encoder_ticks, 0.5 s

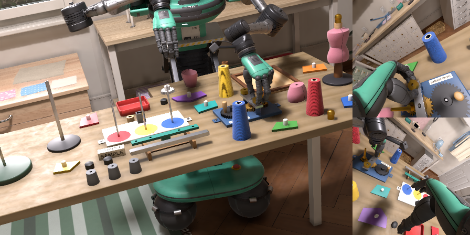R joints 89 51 -70 129 57 -92 72, 452 -95 205, 1 -1 -100, 100 0 1, 96, tips 15 -12 123, 21 106 124, 4 106 125, -13 107 122, -28 104 102. L joints 67 16 -52 71 19 -84 59, 664 129 67, 0 -1 -100, -93 -36 0, 21, tips 15 -30 124, 24 -65 125, 6 -66 125, -9 -41 58, -21 -40 52. Torso joints 224. Camera 2001 -186 671, -91 4 -42, 11 98 -14
3057,2633,1249,3517,2694,996,2870,96,15,-12,123,21,106,124,4,106,125,-13,107,122,-28,104,102,2806,2230,1457,2850,2266,1094,2715,21,15,-30,124,24,-65,125,6,-66,125,-9,-41,58,-21,-40,52,224

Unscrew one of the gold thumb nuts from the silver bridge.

3057,2632,1248,3516,2693,996,2871,96,15,-12,123,21,106,124,4,106,125,-13,107,122,-28,104,102,2920,2004,1473,2473,2131,925,3115,6,16,-47,118,23,-57,123,6,-57,122,-10,-43,56,-21,-41,51,224
